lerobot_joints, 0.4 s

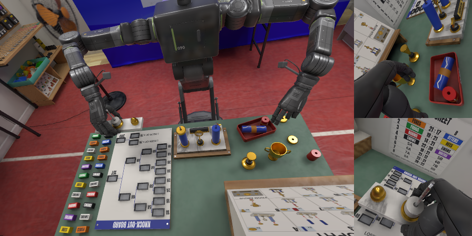R joints 124 80 -122 114 87 -50 41, 448 -324 1115, 0 30 -95, 100 0 0, 50, tips 15 14 124, 21 78 125, 4 79 126, -13 79 122, -28 78 109. L joints 62 85 -73 110 100 -46 -28, 399 358 997, 1 1 -100, -71 71 0, 76, tips 15 -2 124, 24 -92 126, 6 -92 125, -10 -40 66, -21 -39 59. Torso joints 382. Base. Camera 831 22 1641, -59 -15 -80, 0 98 -18
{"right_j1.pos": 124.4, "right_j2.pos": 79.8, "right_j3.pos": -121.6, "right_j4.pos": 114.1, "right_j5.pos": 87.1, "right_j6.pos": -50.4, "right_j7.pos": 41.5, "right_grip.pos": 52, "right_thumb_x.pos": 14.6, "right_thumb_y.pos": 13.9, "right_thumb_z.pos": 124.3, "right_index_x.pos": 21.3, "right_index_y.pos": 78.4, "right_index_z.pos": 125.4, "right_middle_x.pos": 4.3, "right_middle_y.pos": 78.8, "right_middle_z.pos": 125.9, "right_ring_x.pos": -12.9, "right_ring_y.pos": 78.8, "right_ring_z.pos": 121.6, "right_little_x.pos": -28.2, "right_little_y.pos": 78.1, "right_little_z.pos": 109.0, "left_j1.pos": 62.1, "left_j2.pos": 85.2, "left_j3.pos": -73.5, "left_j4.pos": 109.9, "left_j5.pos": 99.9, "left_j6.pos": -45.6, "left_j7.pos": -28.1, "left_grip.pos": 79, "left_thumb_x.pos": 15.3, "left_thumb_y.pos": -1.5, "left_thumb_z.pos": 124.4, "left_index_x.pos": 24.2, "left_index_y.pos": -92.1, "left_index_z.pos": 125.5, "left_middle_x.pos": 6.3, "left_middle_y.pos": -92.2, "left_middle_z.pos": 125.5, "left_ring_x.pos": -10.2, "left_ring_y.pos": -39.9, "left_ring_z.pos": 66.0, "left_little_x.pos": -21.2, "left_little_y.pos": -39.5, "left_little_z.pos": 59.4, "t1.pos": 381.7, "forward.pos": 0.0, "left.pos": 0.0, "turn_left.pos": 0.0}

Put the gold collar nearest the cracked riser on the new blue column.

{"right_j1.pos": 124.6, "right_j2.pos": 79.8, "right_j3.pos": -121.5, "right_j4.pos": 114.0, "right_j5.pos": 87.3, "right_j6.pos": -50.7, "right_j7.pos": 41.4, "right_grip.pos": 36, "right_thumb_x.pos": 14.8, "right_thumb_y.pos": 56.1, "right_thumb_z.pos": 110.4, "right_index_x.pos": 21.1, "right_index_y.pos": 56.6, "right_index_z.pos": 120.4, "right_middle_x.pos": 4.9, "right_middle_y.pos": 67.0, "right_middle_z.pos": 123.5, "right_ring_x.pos": -13.3, "right_ring_y.pos": 73.0, "right_ring_z.pos": 120.7, "right_little_x.pos": -28.1, "right_little_y.pos": 74.3, "right_little_z.pos": 109.1, "left_j1.pos": 55.0, "left_j2.pos": 93.6, "left_j3.pos": -78.6, "left_j4.pos": 107.3, "left_j5.pos": 114.3, "left_j6.pos": -37.4, "left_j7.pos": -49.0, "left_grip.pos": 79, "left_thumb_x.pos": 15.4, "left_thumb_y.pos": -1.6, "left_thumb_z.pos": 124.4, "left_index_x.pos": 24.1, "left_index_y.pos": -92.3, "left_index_z.pos": 125.5, "left_middle_x.pos": 6.3, "left_middle_y.pos": -92.4, "left_middle_z.pos": 125.5, "left_ring_x.pos": -10.3, "left_ring_y.pos": -39.9, "left_ring_z.pos": 66.0, "left_little_x.pos": -20.9, "left_little_y.pos": -39.5, "left_little_z.pos": 59.6, "t1.pos": 381.8, "forward.pos": 0.0, "left.pos": 0.0, "turn_left.pos": 0.0}
